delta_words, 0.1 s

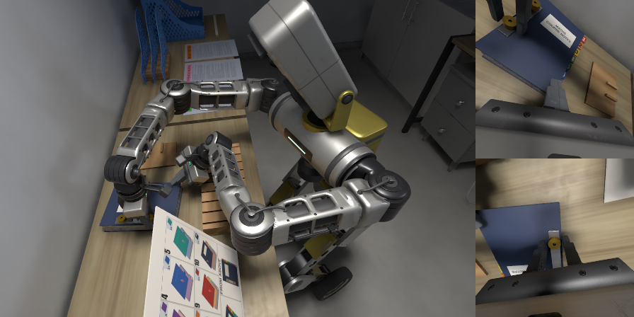R -289 672 403, 0 100 0, 14 0 -99, 32. L -232 676 532, -72 69 -6, -31 -25 92, 0. Base. Camera 728, -4 74 68, 100 5 0

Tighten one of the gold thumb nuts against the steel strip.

R ccw 28 L down 3 tipaway 0 B500500500
